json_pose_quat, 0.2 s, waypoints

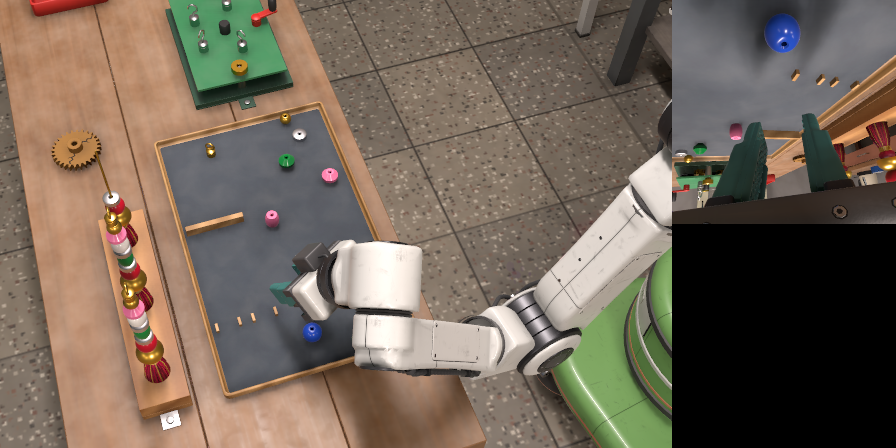R 767 -192 81, 24 -60 -77, 93 37 0, 32. Base. Camera 996 368 1095, -26 -50 -83, -89 46 0
{"arm": {"position": [0.767, -0.192, 0.081], "rotation": [0.284, 0.529, 0.777, -0.192], "gripper": 0.032}, "base": [0.000, 0.000, 0.000]}

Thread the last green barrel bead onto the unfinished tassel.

{"arm": {"position": [0.752, -0.168, 0.073], "rotation": [0.271, 0.578, 0.740, -0.210]}}
